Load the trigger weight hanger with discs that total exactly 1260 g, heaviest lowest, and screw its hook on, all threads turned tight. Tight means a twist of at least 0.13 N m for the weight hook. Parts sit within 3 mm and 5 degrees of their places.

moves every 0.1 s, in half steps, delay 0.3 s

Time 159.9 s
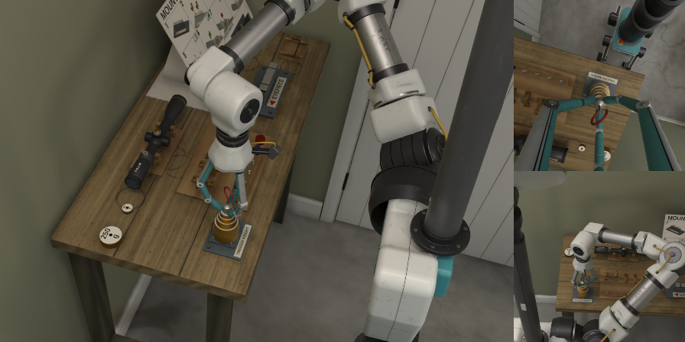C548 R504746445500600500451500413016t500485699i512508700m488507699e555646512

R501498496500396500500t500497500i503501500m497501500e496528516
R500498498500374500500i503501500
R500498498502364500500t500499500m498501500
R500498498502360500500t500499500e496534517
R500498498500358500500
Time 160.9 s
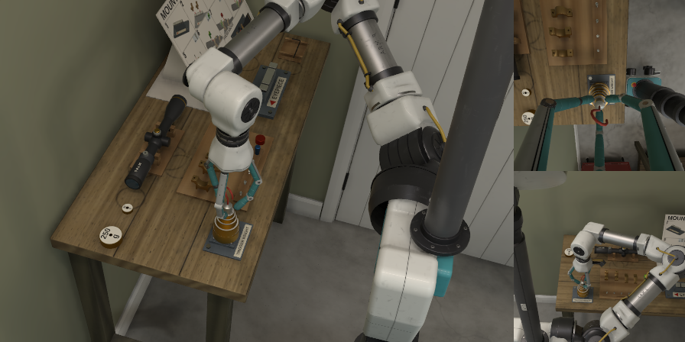C548 R504746445500600500581500441026t500481699i517510700m483510699e552656517

R502496499500356500500e501526513
R502498499500358500500
R503498497500358500500
R501498496500358500500e499528512
R500498498500358502500
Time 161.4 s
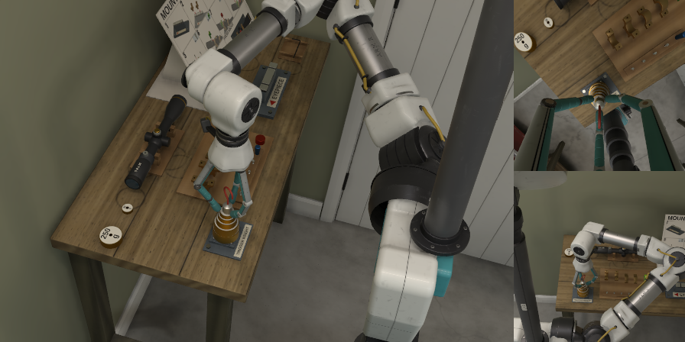C548 R504746445500600500594500534026t500481699i517510700m483510699e551661518

R500496498500358502500e504522509
R503498497500358500500
R501498496500358500500
R501498496502356500500t500502500i497498499m502499500e500520508
R500498498500356500500t500504500i495497499m504498500
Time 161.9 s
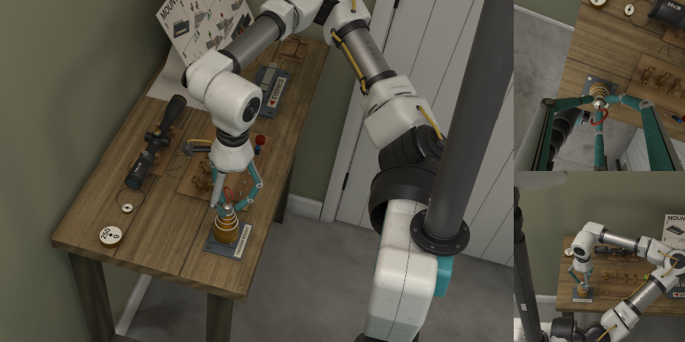C548 R504746445500600500526500597026t500481699i517510700m483510699e550666520

R500498498500364500500i496497500
R502498499500402500500t500504500i497498500m504498500
R500498498500448500500t500501500m502499499
R503498497500498500500t500504498i494496497m507496497
R501498496500536500500t500503499i495497498m505497498e508494502
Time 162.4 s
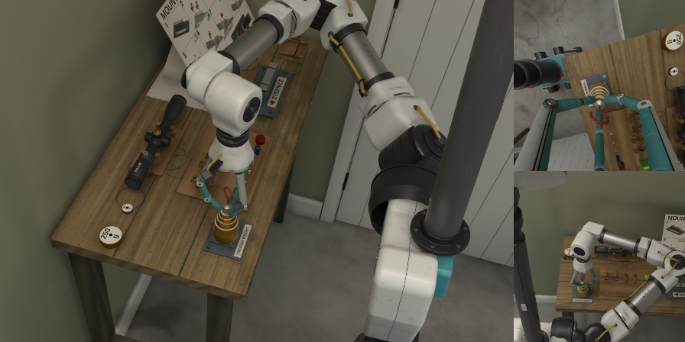C548 R504746445500600500439500579018t500484699i513508700m487508699e549670521

R501498496500576500500t500505499i494496498m505497499
R501496496500606500500m505497499
R503498497500628500500e513480499
R500498498502636500500t500503499m505495498
R502498499502640500500i493498498
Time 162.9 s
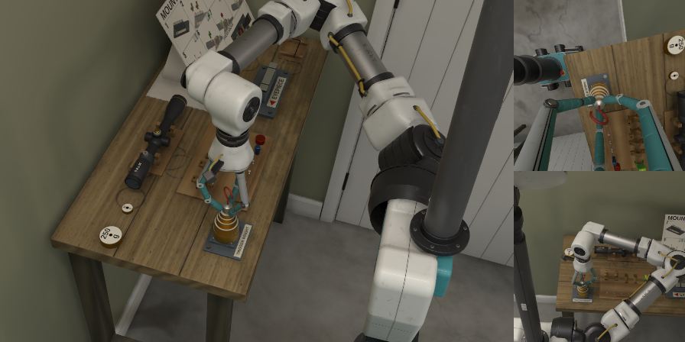C548 R504746444500600500460500591016t500486699i513506699m488508699e549669520

R501498496500642500500
R500498498500642500500e511484499
R502498499500642500500i493499498m504494498
R503498497500642500500e513478497
R503498497500642500500
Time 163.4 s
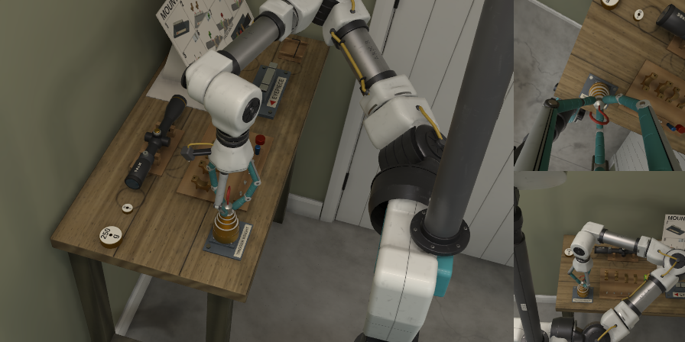C548 R504746445500600500550500586016t500486699i512506699m489508699e550665519

R501498496500642500500e512476495
R501498496500640500500
R501496496502640500500
R501496496502642500500e510476494
R501498496500642500500
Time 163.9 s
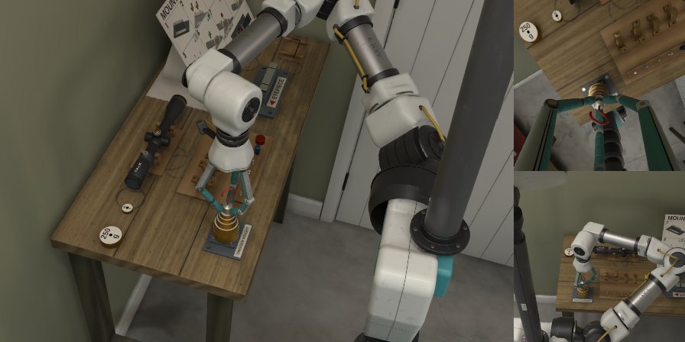C548 R504746445500600500598500518016t500485699i512507699m488507699e551661518

R500498498500642500500t500504499i493500498m504495498e514474493
R500498498500642500500
R500498498500642500500
R501498496500642500500e513472491
R501496496500642500500
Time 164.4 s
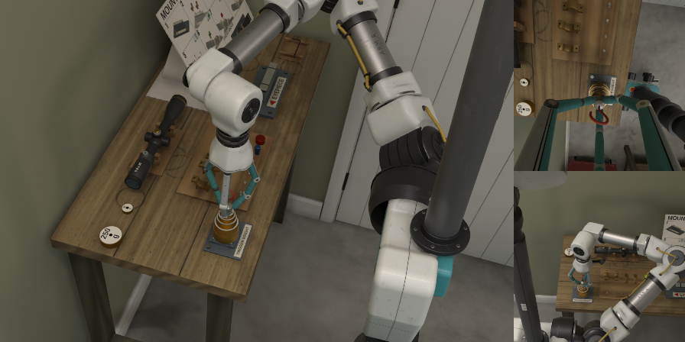C548 R504746445500600500564500423016t500486699i512507699m488507699e553655516

R500496498500642500500
R500498498500634500500e514470487
R502498499500598500500m503493498
R502498499502558500500
Rt500505498m503491498
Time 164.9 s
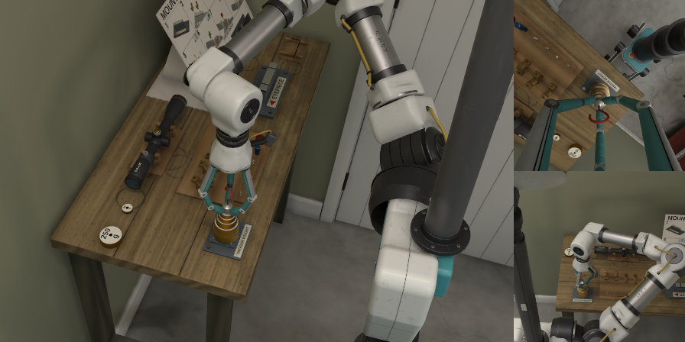C548 R504746444500600500474500403015t500486699i511508699m489509699e554648513

R501498496500508500500i492498498m505494498
Rt500506498i491498497m506494497
Ri490497497m507495497
Rt500504499i493498498m506497498
Rt500501500i498499500m502499500
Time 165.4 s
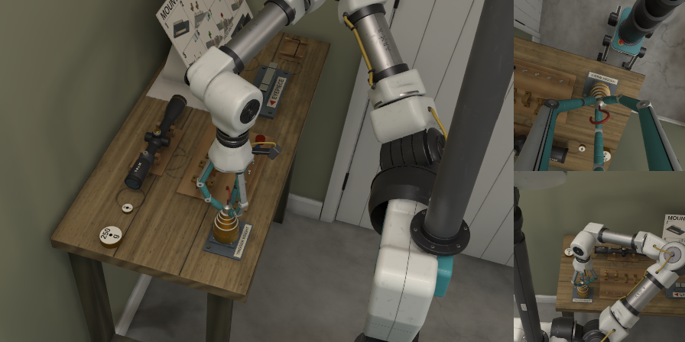C548 R504746445500600500451500413015t500486699i512507699m487506699e555646512

R503496497500496500500t500499500i500501500m499500500
R503496497500482500500t500499500i501501500m498501500
R502498499500462500500t500498500i502502500m498501500
R500498498500428500500t500498500m498501500
R500498498500396500500t500498500i502501500
R500498498502372500500i502501500m498502500e495534519
R500498498502360500500t500499500i502501500
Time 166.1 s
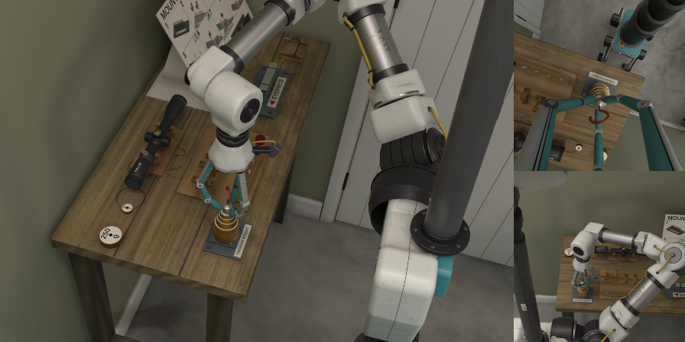C548 R504746445500600500461500408020t500484699i514508699m485507699e555648513

R501498496502356500500t500499500m499502500
R501498496500354500500t500499500e498534518
R500498498500354500500t500499500m500501500
R500498498500354500500
R503498497500356500500e499532514
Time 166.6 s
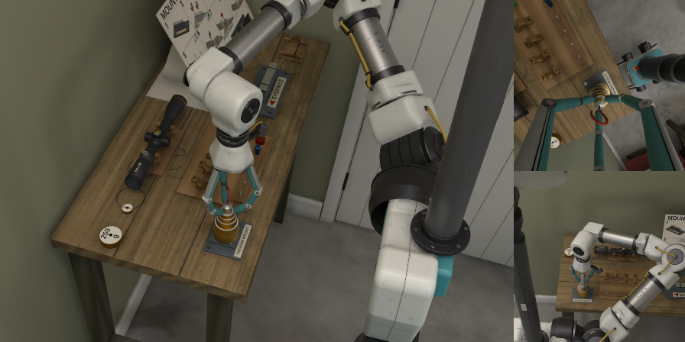C548 R504746445500600500546500411025t500481699i517510700m483509699e553654516

R500498498500356500500
R500498498500356500500
R502498499500354500500e499530512
R503498497500354500500
R503498497500354500500e498524508
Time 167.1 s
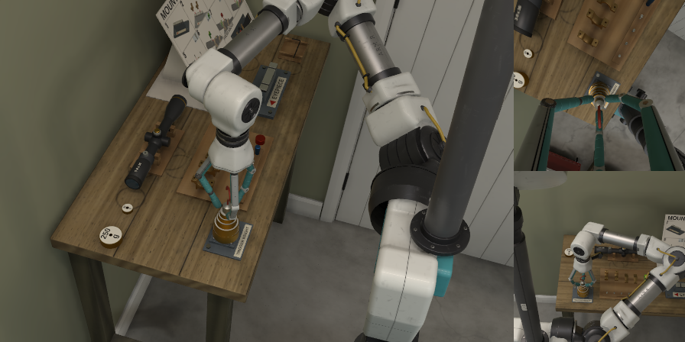C548 R504746445500600500599500489026t500481699i517510700m483510699e551660518

R501498496500354500500
R500496498500362500500
R500482498500398500500
R501466494t500502500i497498500m502499500e508496502
R500448490t500504500i496497500m504498500
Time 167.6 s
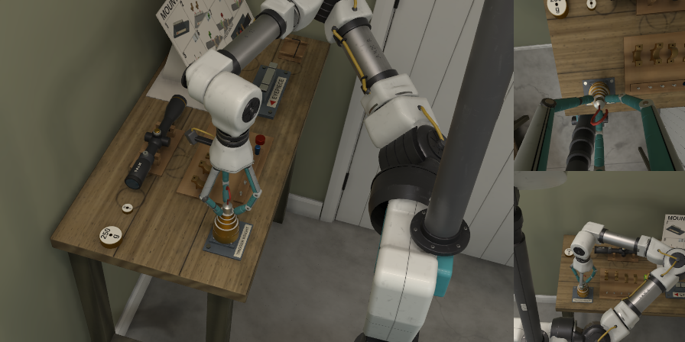C548 R504746445500600500563500577026t500481699i517510700m483510699e550665519

R500440484i496498500
R499444485t500501500i497499499m502499499
R500456490500502500500t500505498i492496497m508496497
R500472494500516500500t500501500i498499500m502499500
R499484496500532500500t500504499i495497499m505497499
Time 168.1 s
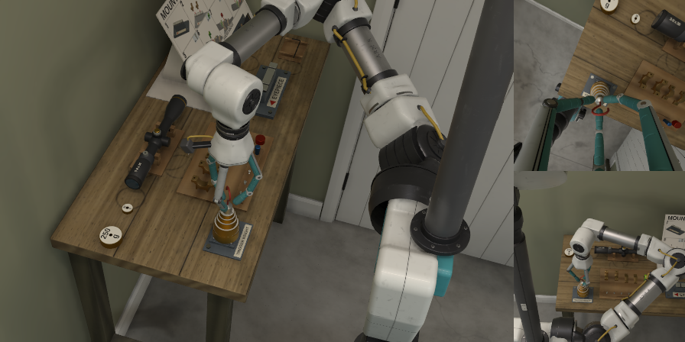C548 R504738443500600500533500594018t500484699i513507700m487508699e550662518

R499492498500544500500t500507498i492495497m508495497
R498496500500552500500t500499501i504502501m497501501e512490501
R498498500500554500500m495503502
R499498498502554500500i509506503m493503502
R499498498502554500500i505504501
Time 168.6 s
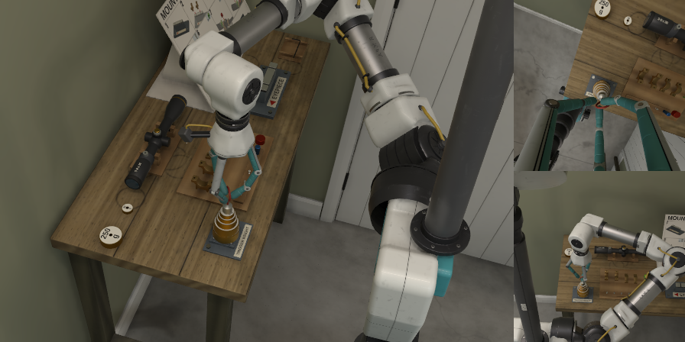C548 R503734443500600500548500588002t500491697i505502697m493505697e551660518

R498498500502554500500i503503501m499500500
R500498500500554500500i502503501m501499500
R500498500500554500500
R500498500500554500500i501505501e514492503
R500498502500554502500i500506501m502496499
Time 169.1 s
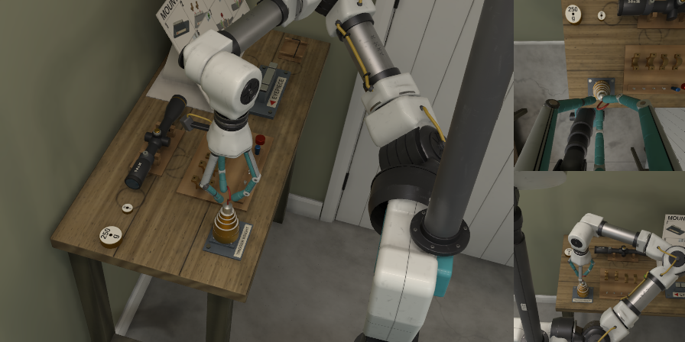C548 R503734443500600500577500564018t500486699i514506699m486509700e551657517

R500498500500552502500i499507501
R502498500500548500500i499508501m503494499
R502498500500544500500i499508501
R502498500500540500500i498509501m504493499
R502498500500536500500i498510501
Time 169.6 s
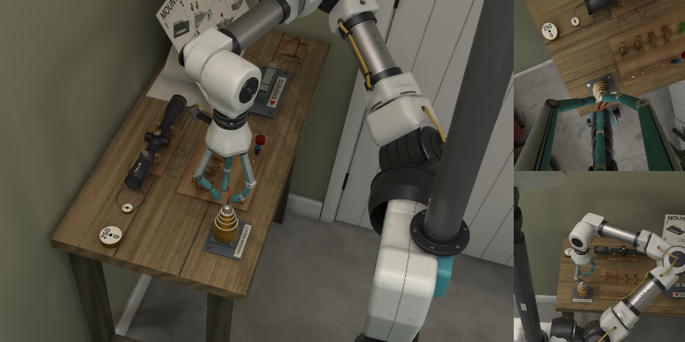C548 R502734444500600500595500533019t500486699i515504699m486511700e553656516

R502498499500532500500i498511501m504492498
R500500498500528500500i497511501m505491497
R500500498502524500500i497512501
R502498499502522500500i497513501m505490497e506494500
R502498499500520500500m505490497
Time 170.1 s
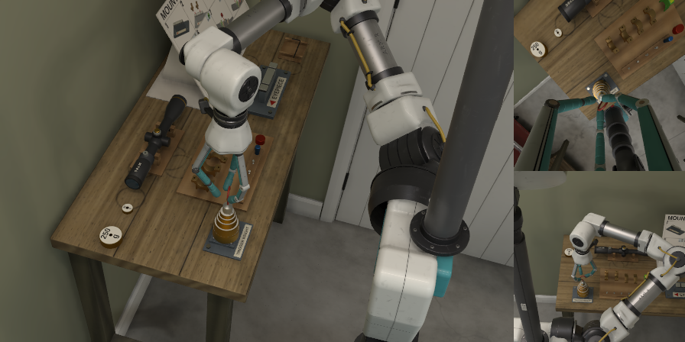C548 R502734444500600500600500508018t500486699i514504699m486510701e553655516

R502498499500520500500i497513501m506489497
R502498499500518500500i496514501
R502498499500518500500i496514500m506489496
R502498499500518500500i496515500
R502498499500518500500m507488496
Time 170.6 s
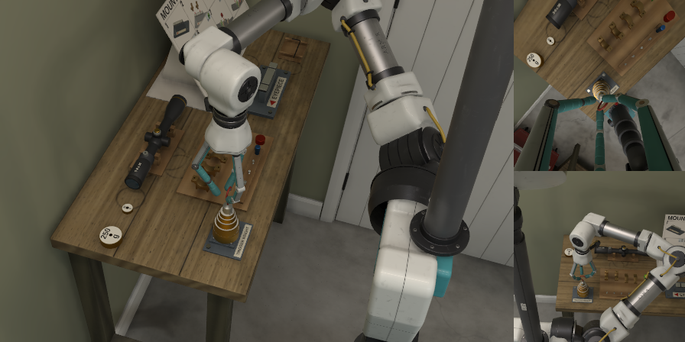C548 R502734444500600500600500493018t500486699i514505700m486510700e554654516

R502498499500516500500i496516500
R501498496500516500500m508487496
R501498496500516500500i495516501
R502498499502516500500i495516501m508486496
R502498499502514500500
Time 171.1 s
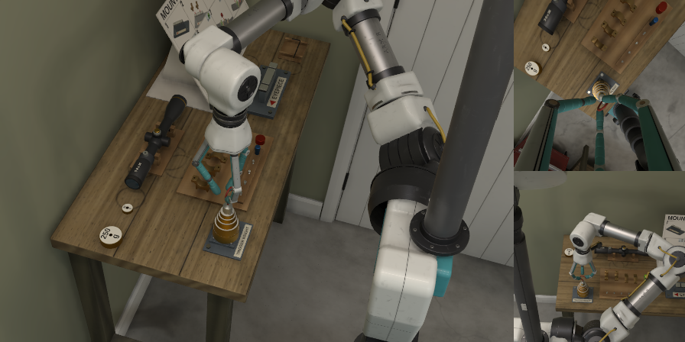C548 R502734445500600500598500483018t500486699i513505699m486510700e554653516

Ri494516500m509485496
Ri494517500m509485495
Rm510484495
hold
Ri494517500
